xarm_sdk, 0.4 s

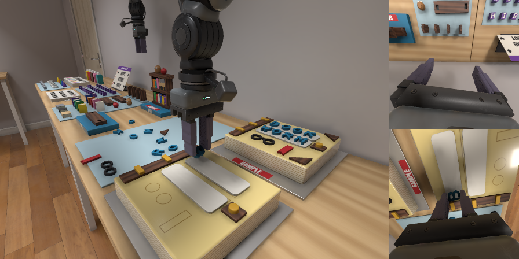R 278 -490 94, 0 0 -100, -99 -17 0, 30. L 429 405 267, 0 0 -100, 0 100 0, 94. Base. Camera 89 -811 287, 45 80 -39, 87 -50 -1
right.set_servo_cartesian([277.7, -490.0, 93.7, -179.7, 0.1, -80.2])
right.set_gripper_position(271)
left.set_servo_cartesian([429.5, 405.0, 267.2, 180.0, 0.0, -180.0])
left.set_gripper_position(850)
base.move(0.0, 0.0, 0.0)

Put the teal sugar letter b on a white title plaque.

right.set_servo_cartesian([278.1, -490.9, 74.8, -179.7, 0.1, -80.2])
right.set_gripper_position(237)
